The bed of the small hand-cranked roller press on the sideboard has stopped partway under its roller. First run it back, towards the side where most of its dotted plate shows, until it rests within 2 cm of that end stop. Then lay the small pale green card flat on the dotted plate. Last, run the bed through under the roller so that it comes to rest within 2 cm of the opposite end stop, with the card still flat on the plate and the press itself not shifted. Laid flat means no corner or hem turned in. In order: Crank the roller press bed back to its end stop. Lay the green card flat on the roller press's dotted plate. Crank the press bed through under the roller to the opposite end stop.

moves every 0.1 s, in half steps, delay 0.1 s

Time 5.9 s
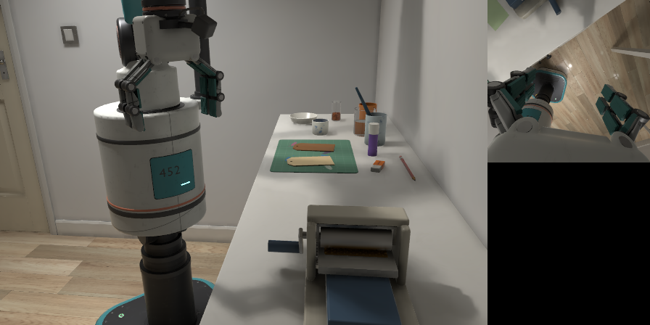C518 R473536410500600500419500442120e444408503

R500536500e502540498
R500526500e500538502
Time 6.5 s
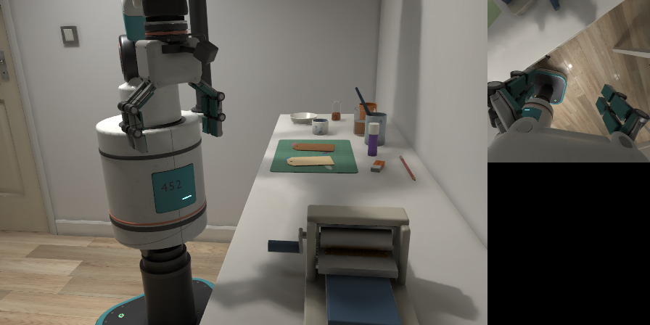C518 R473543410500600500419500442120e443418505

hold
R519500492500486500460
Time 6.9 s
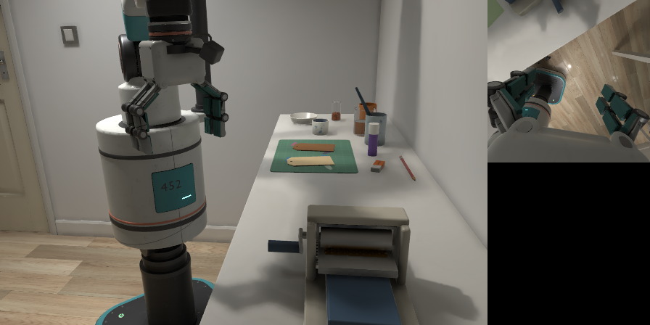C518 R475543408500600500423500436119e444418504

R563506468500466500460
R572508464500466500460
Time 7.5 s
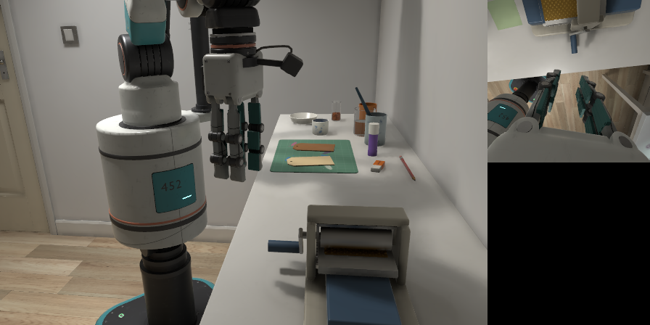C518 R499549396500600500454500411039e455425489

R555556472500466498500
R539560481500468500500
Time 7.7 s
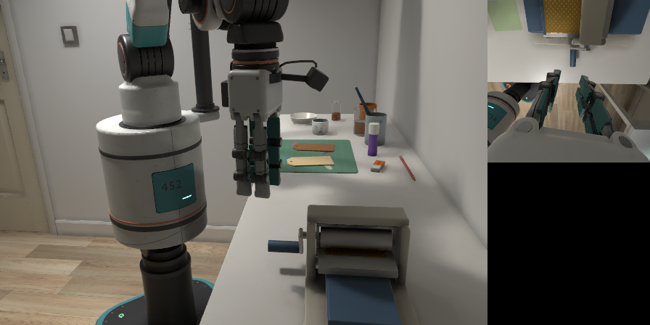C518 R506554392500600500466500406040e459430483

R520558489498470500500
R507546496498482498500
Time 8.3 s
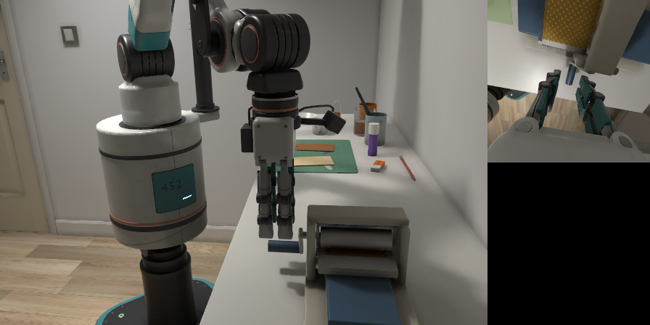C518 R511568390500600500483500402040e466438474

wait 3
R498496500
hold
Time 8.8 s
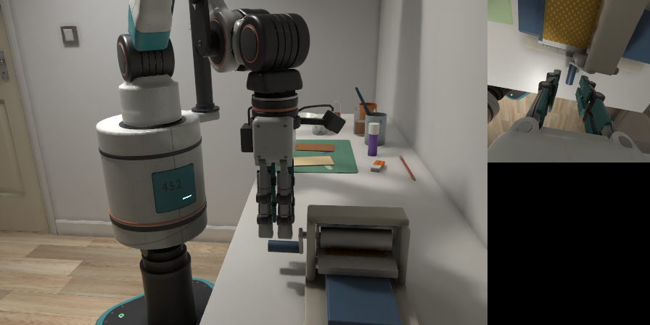C518 R511568389500600500483500402040e466438474

R498496502
R498496502
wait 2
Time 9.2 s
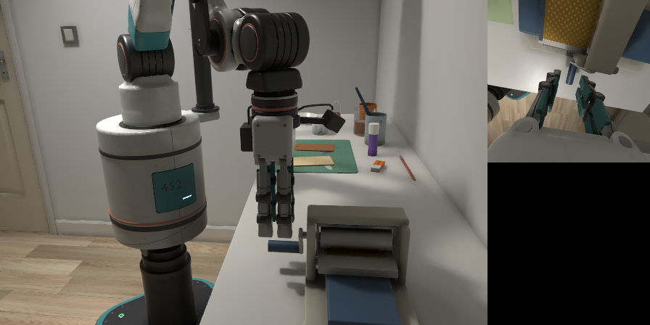C518 R511568390500600500482500402040e466438474

R500514500
R502532498
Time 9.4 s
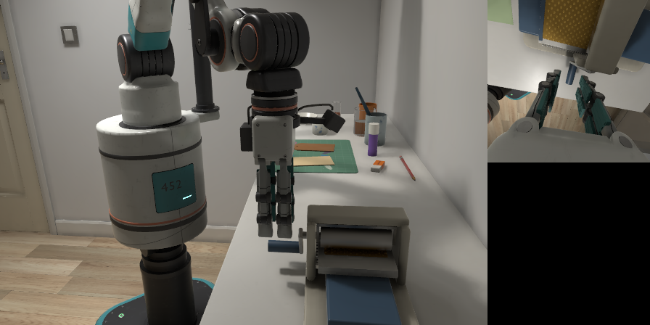C518 R511568390500600500482500402040e466438474

R503542495
R502542498
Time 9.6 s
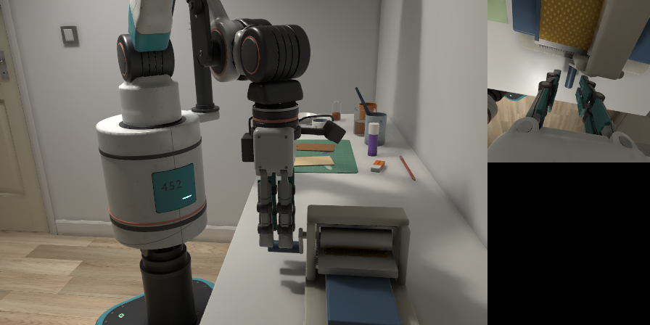C518 R511573389500600500482500402040e467440472

R500534500
R500522500
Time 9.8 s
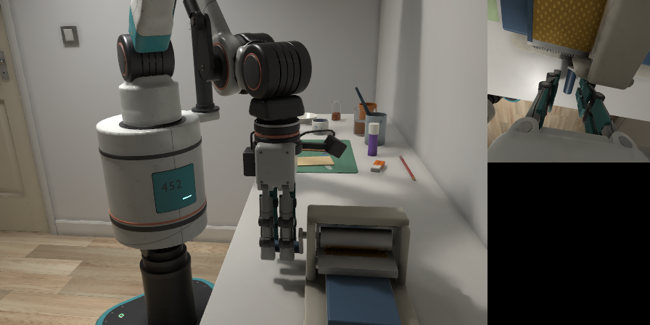C518 R511578389500600500482500402040e468443470

R498510500
hold
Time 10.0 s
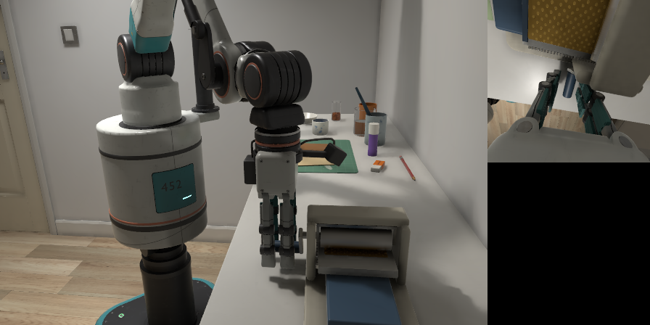C518 R511580389500600500482500402040e469444468

hold
hold
R500498502500500500473
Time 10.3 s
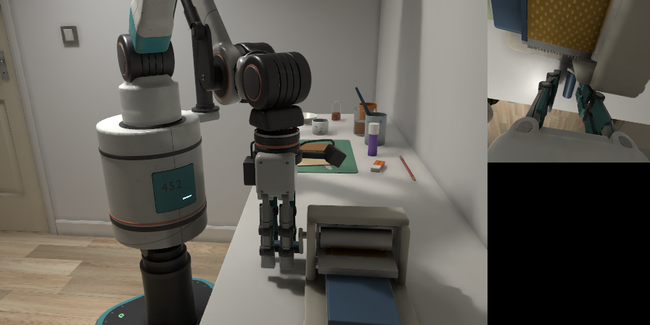C518 R511580389500600500482500402040e469444468

hold
hold
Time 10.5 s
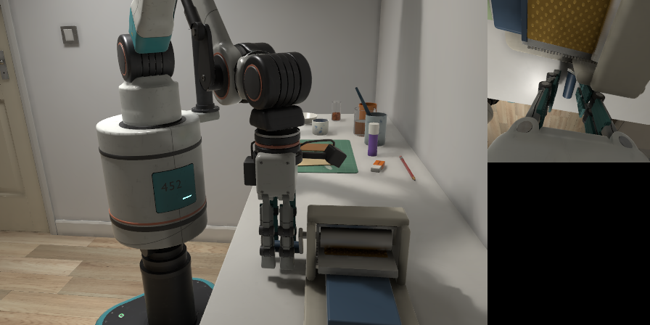C518 R511580389500600500482500402039e469444468

hold
hold
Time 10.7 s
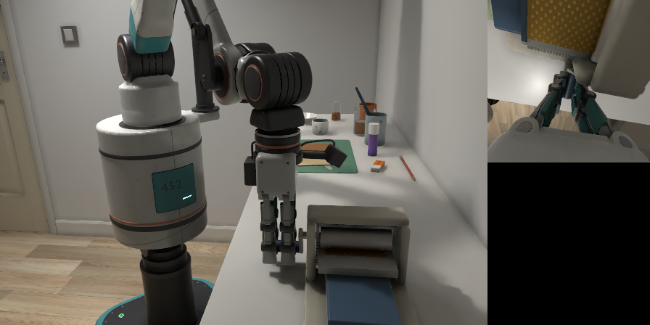C518 R511580389500600500483500402017e469445468

R498496502500500500500
R499492506500500500494
R501482516
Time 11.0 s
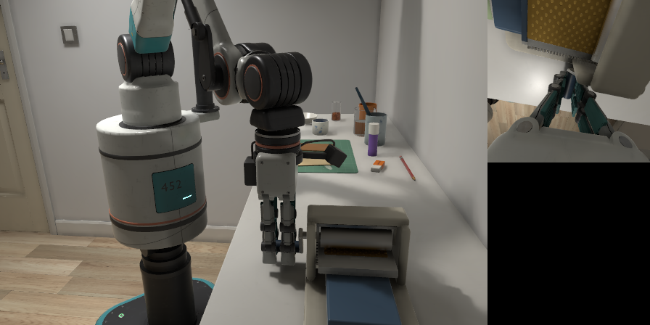C518 R511580389500600500483500401017e469444468

R503466522
R503448524
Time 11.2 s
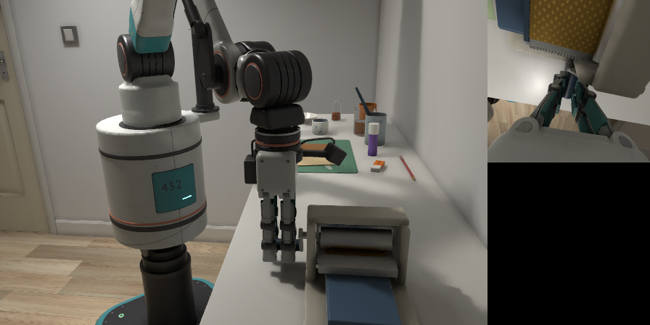C518 R512579390500600500483500401017e469443469

R501438516500502500506
R498434502
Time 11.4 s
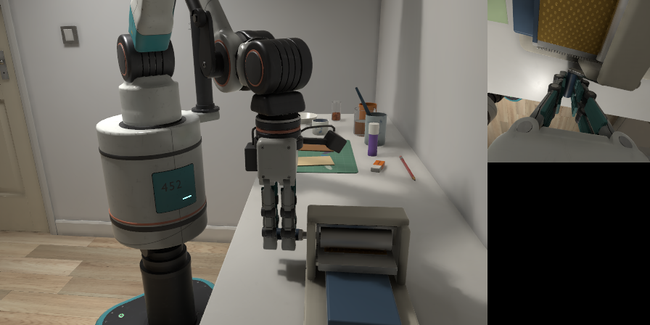C518 R512574392500600500483500401017e468440473

R495436489500502500504
R495440477
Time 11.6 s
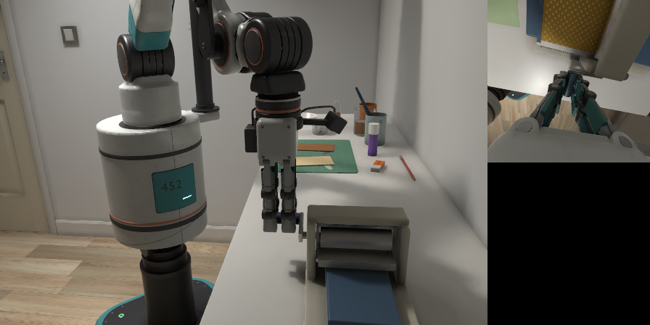C518 R512567393500600500483500401017e466437476

R494452473
R500510510500500500500
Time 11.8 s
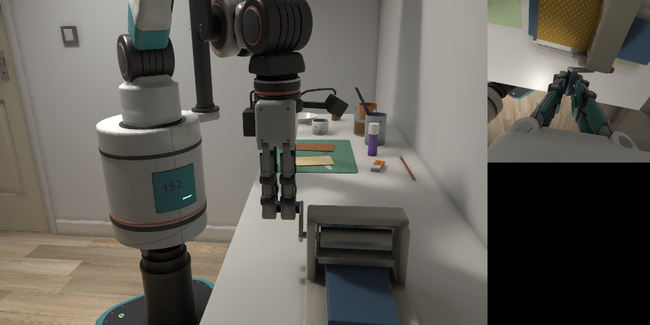C518 R512561390500600501483501401017e464435477

hold
hold
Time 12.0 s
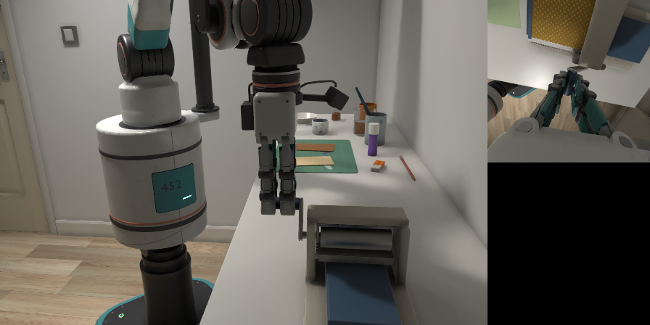C518 R512561390501600501483501401017e464435477

hold
hold
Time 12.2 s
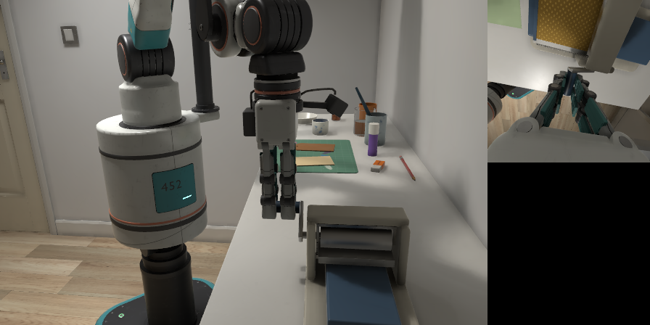C518 R512563391500600500483500401017e465435477

R498492498
R498482492
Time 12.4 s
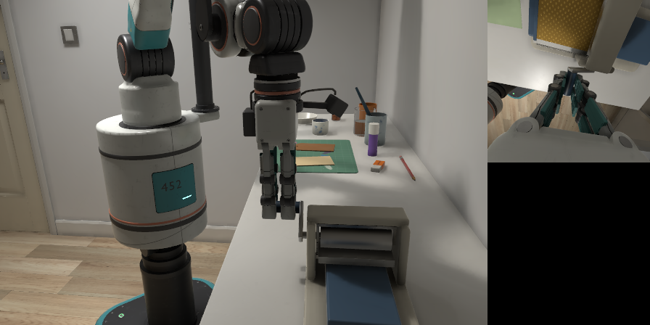C518 R512563391500600500483500401017e465435477

R497474484
R495474479
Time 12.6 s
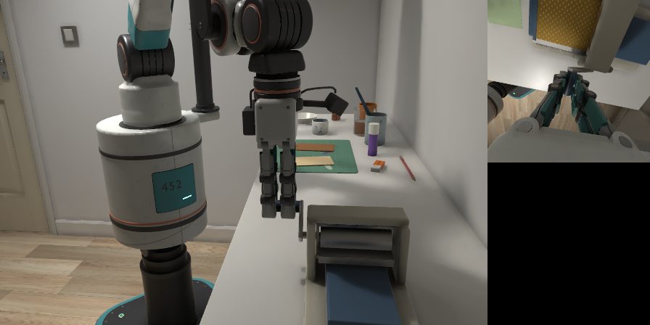C518 R512561390500600501483501401017e465435477

R495480479
R496486482
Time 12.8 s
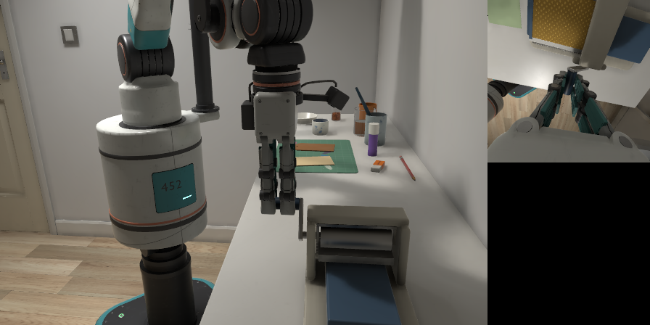C518 R511559388500600501483501401018e464435477

R498490490
hold
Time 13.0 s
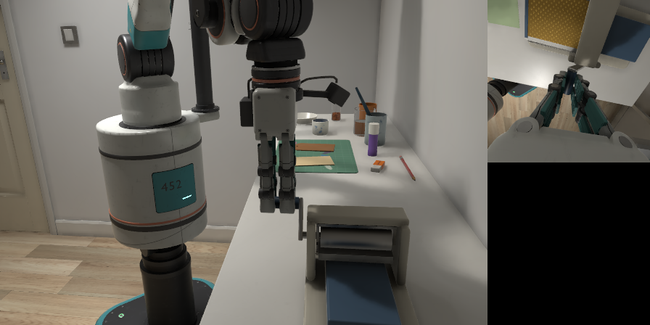C518 R511558386500600502483502401018e464436476

hold
hold
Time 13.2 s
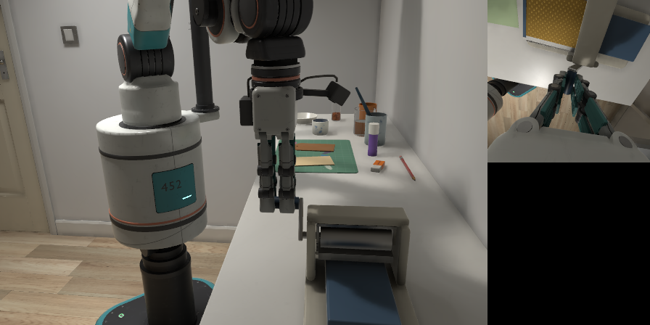C518 R511557386500600501483501401018e464436476

R498498502500500500500
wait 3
R498496500500500500522
hold
R500496498498500500500
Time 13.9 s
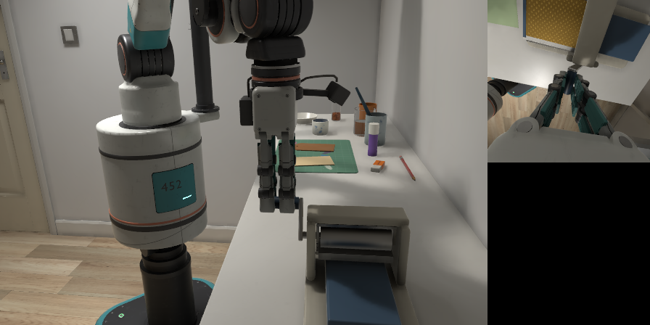C518 R511557386500600501483501401017e464436476

hold
hold
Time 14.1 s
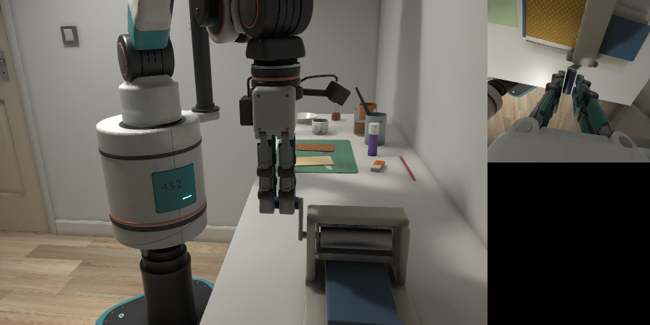C518 R511557385500600501483501401033e464436476

hold
hold
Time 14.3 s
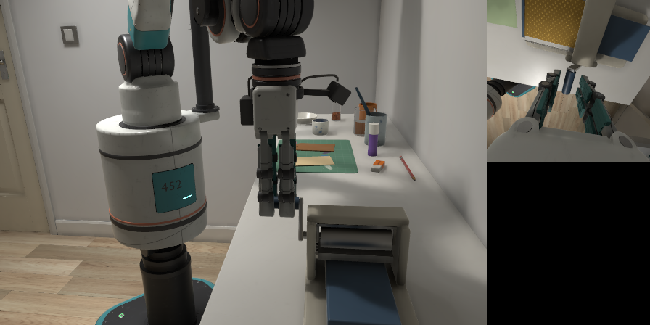C518 R511557385500600500483500401040e464436476

R498496502
R498488502
R499470504
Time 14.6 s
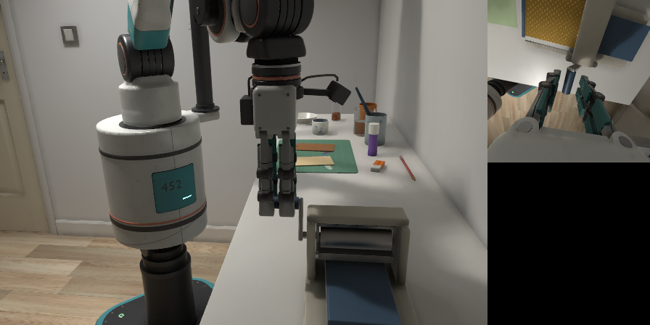C518 R511557385500600500483500401040e464436476

R507458513500508498500
R524464536500526498500
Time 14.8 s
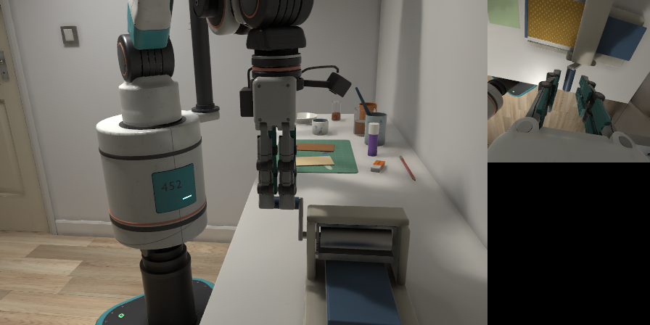C518 R511553386500600500483500402040e463434478

R541480557500542500500
R554500570500550500500
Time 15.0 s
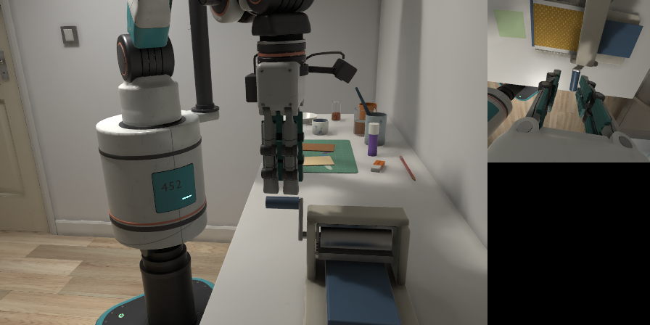C518 R515550391501600500470500405040e463432481

R557514576500552500500
R557520576500552500500
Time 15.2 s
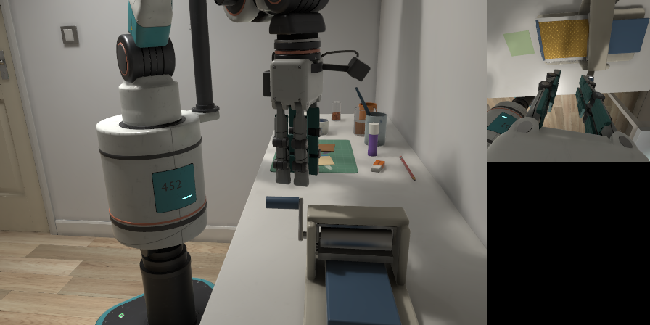C518 R521551398500600500452500412040e464431485

R557520576502552500500
R558518578502552500500
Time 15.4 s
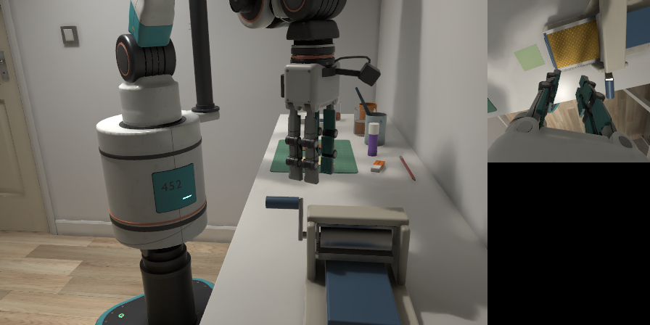C518 R526553405500600500439500421040e467430488

R555520576500552498500
R555526574500552498500
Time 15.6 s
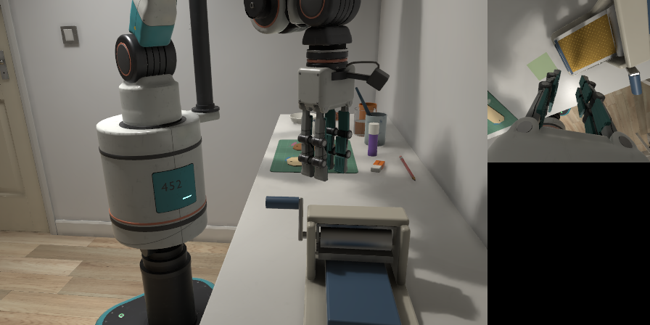C518 R534556415500600500421500438040e470430490

R549538567502552500500
R541560555502552500500
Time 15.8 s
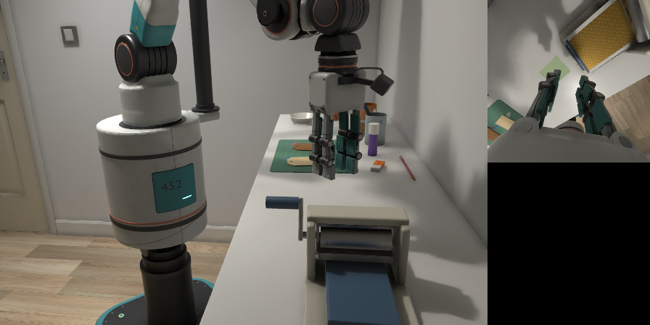C518 R541560424500600499411500455040e473430493

R527572537502552498500
R512568520502552498500
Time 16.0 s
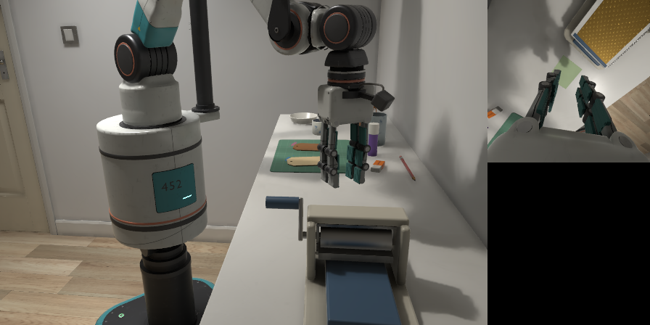C518 R545567429500600499403500474040e477432492

R502558508502548500500
R498544502500538500500
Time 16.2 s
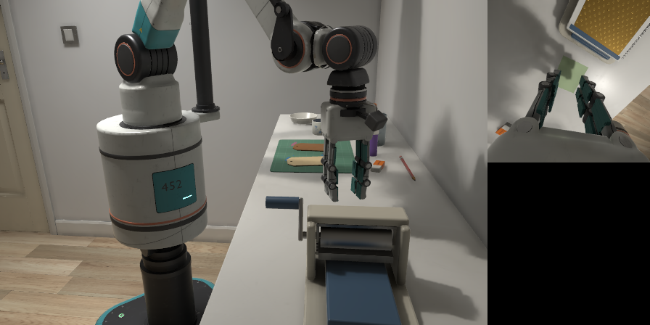C518 R546575431500600500400500493040e482436490

R498526500500526500500
R498510500500512500500
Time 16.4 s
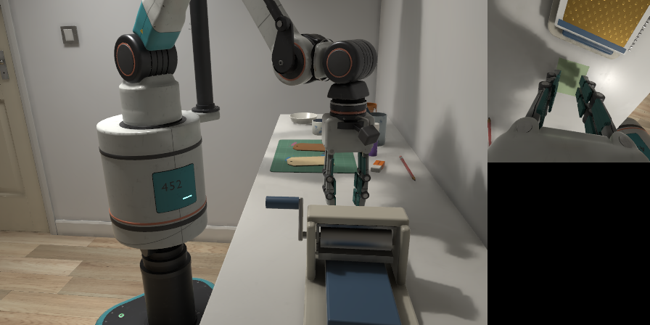C518 R546580431500600499400500507040e484439488

hold
hold
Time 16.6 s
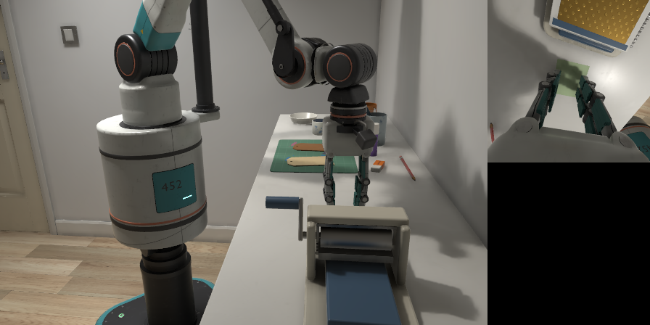C518 R546581431500600500400500510040e485440487

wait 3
R496496499
hold
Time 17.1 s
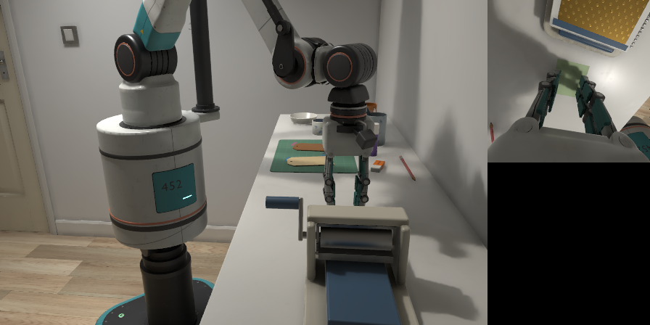C518 R546581431500600500400500510040e485440487

hold
hold
R498508498
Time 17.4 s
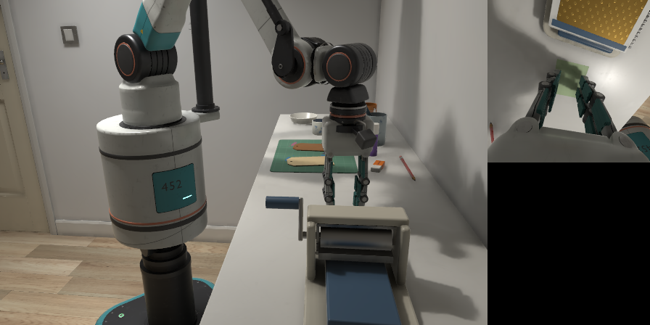C518 R546581430500600500400500509040e485439487

R498518498
R498516498
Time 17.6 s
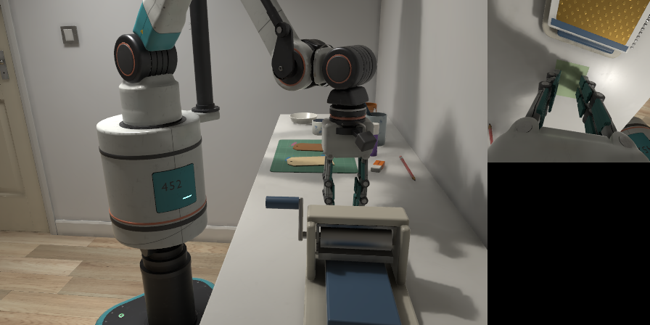C518 R546581430500600500400500509040e485440486

R496508501500498500500
R488506501500480500500
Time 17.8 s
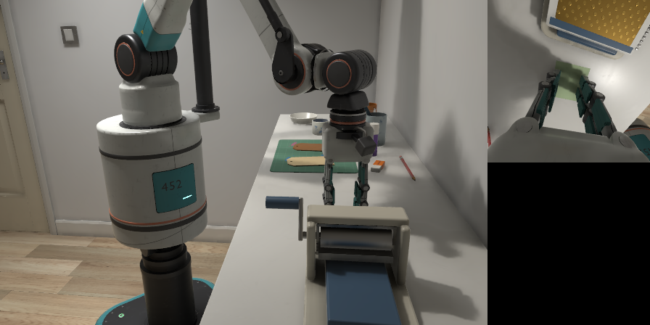C518 R546584430500600500400500509040e486441486

R478506501500460500500
R463506500500452500500
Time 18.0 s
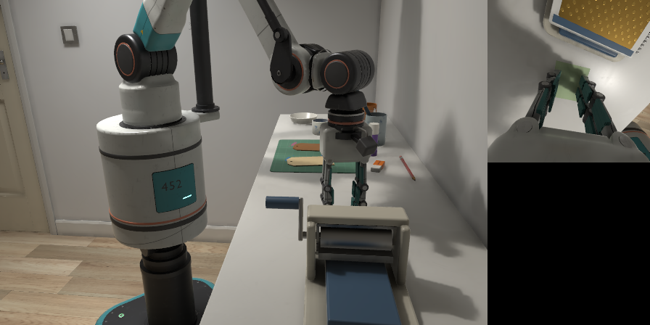C518 R545584430500600500400500499040e486441485

R449506501500450500500
R435506504500450500500
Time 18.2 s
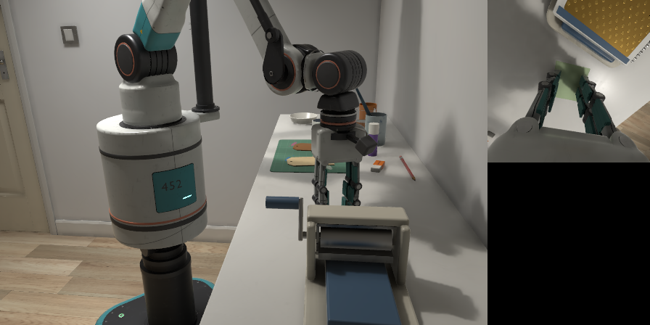C518 R542584430500600500401500485040e484440485

R425506504500452500500
R421506503500452500500
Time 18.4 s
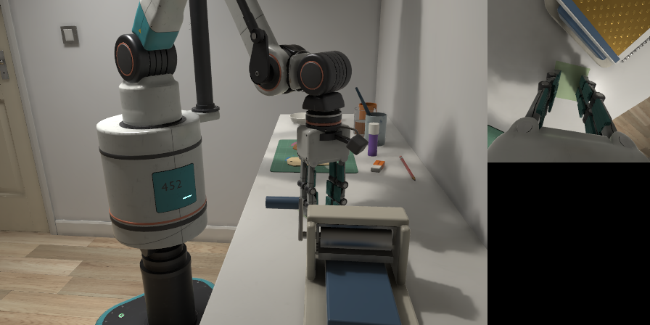C518 R533584431500600500407501462040e482438485

R421506503500450500500
R421506503500450500500
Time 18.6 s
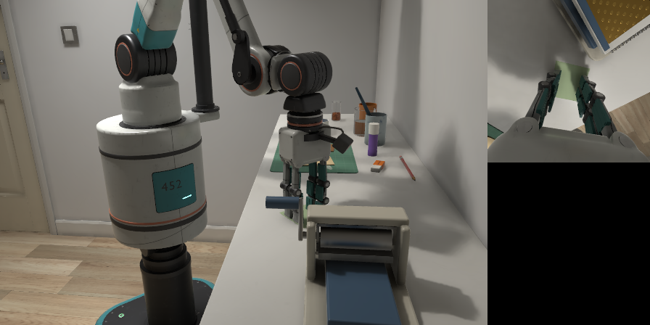C518 R525584431501600500416501446040e478436485

R421506503500450500500
R423506502500452500500
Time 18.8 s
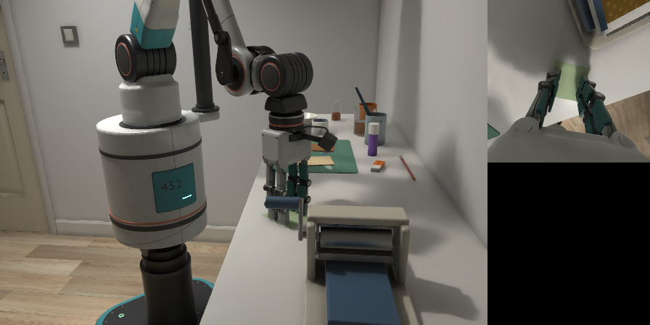C518 R517584431501600500428501431040e474435485

R427506504500452502500
R437506503500450502500
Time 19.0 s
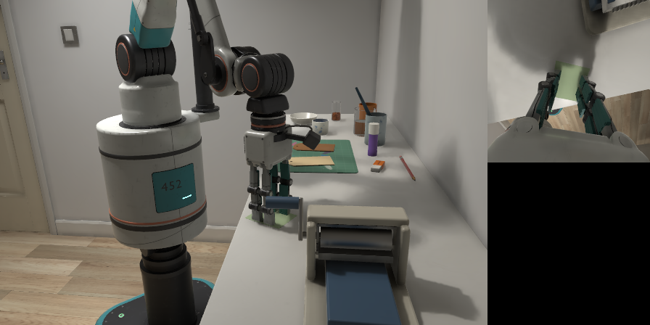C518 R509584432501600500441501419040e471433485

R449506503500450500500
R464506502500452500500
